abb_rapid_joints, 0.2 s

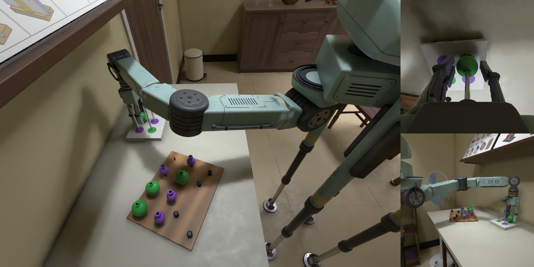R joints -35 100 91 72 80 92 134, 845 -8 57, 0 0 -100, 17 -98 0, 55. Torso joints 600. Base. Camera 392 511 583, 22 -65 -72, -96 -28 -4
MoveAbsJ [-35.4,100.3,91.1,71.5,79.9,92.4,133.7], vmax, fine, tool0;
g_MoveTo 55.0;
Set_torso [599.7];
Set_base [0.0,0.0,0.0];

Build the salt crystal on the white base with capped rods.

MoveAbsJ [-35.2,101.5,90.3,70.8,79.1,93.6,134.0], vmax, fine, tool0;
Set_base [-0.1,0.0,0.0];
